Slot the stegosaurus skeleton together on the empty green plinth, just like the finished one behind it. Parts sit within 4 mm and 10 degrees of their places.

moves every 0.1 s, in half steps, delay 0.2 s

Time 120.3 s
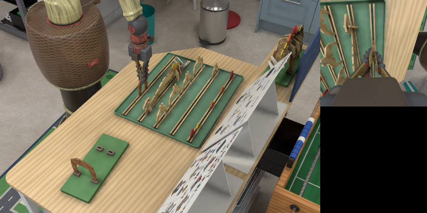C545 R469769561500600500414500551005e430608590

R497462499
R491452487500490500500
R485454474500480500500
R482464459500470500500
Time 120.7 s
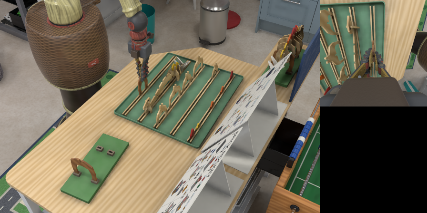C545 R468763561500600500414500550005e428605592

R478476450500464500500
R474482440500462500500
R472486437500462500500
R469488434500462500500
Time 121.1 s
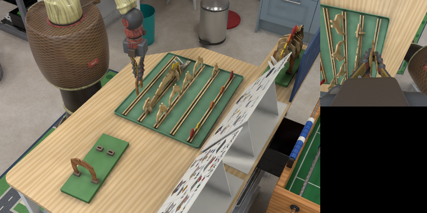C545 R464756552501600500404500529005e422601591

R467490430498462501500
R468490425498462501500
R465494424498462501500
R466494422498462501500
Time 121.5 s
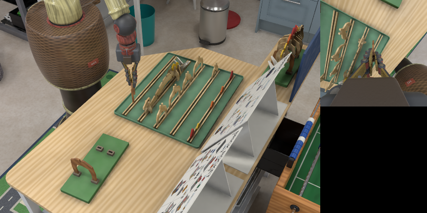C545 R458753536500600501400500501005e418601585

R465496424500462500500
R466498422500462500500
R464500423497462499500
R466500422497462499500
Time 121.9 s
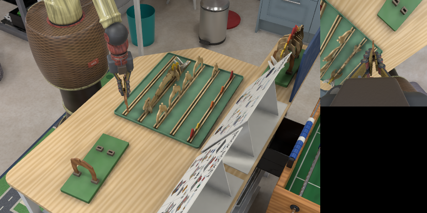C545 R451752520500600501404501473005e414603577

R465502424498464501500
R465506424498464501500
R467506423497462499500
R469506427499462498500
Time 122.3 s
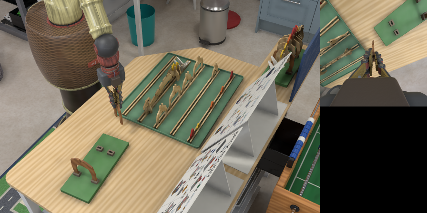C545 R444752503500600501415500448005e411608568

R468508432500462500500
R469512434498462501500
R473514439497462499500
R477518448497464499500
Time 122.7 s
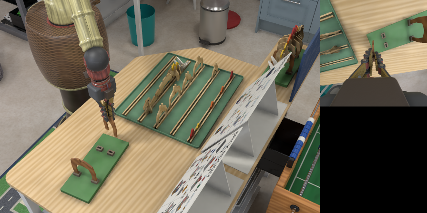C545 R437753486500600501433501426005e408614558

R481518457497468499500
R486524469498478501500
R491524480
R496518491
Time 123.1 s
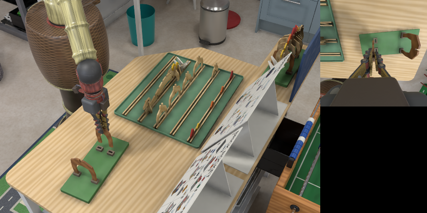C545 R433757475500600500454500411005e406620551

R497506499499500498500
R499498503
hold
hold
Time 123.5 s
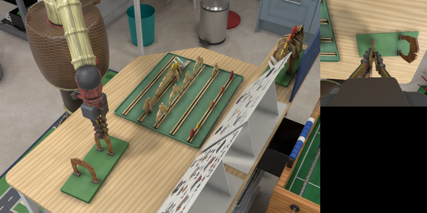C545 R432760473500600500456500410005e405624548

hold
hold
R501500504
hold
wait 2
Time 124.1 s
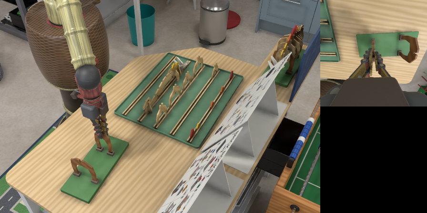C545 R432760473500600500456500410005e405623549

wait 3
R499502503
R499506503500498500500
R499510503
R499510503
R499510503
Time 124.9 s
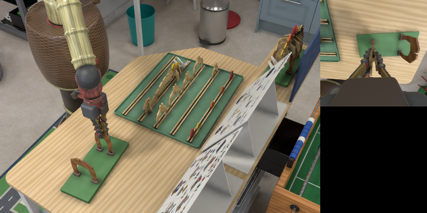C545 R432761473500600500456500410005e405624548

R498510504
R498510504
R499514503
R501514502
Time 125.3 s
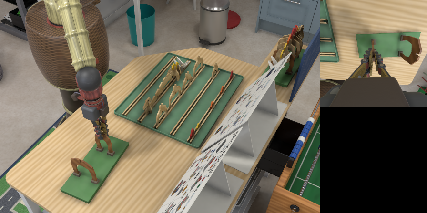C545 R432762473500600500456500410005e406625548

R499512503
R499512503
R499514503
R499512503
